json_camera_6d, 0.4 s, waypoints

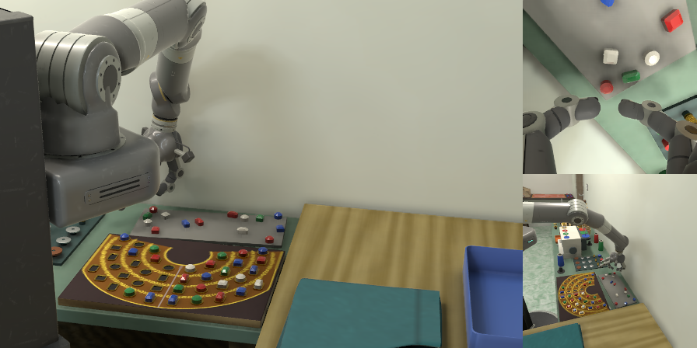R -262 50 2101, -19 91 38, -66 17 -73, 20, tips 0 -23 158, 30 124 157, 0 20 161, -30 125 157. Base. Camera 892, 2 -93 -37
{"arm": {"position": [-0.262, 0.050, 2.101], "rotation": [0.723, 0.392, -0.569, -0.664, 0.166, -0.729], "gripper": 0.020, "thumb": [0.000, -0.023, 0.158], "index": [0.030, 0.124, 0.157], "middle": [0.000, 0.020, 0.161], "ring": [-0.030, 0.125, 0.157]}, "base": [0.000, 0.000, 0.000]}

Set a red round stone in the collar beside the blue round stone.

{"arm": {"position": [-0.262, 0.083, 2.115], "rotation": [0.722, 0.393, -0.570, -0.665, 0.167, -0.727], "gripper": 0.020, "thumb": [0.000, -0.023, 0.158], "index": [0.030, 0.123, 0.158], "middle": [0.000, 0.020, 0.161], "ring": [-0.030, 0.124, 0.157]}, "base": [0.000, 0.000, 0.001]}
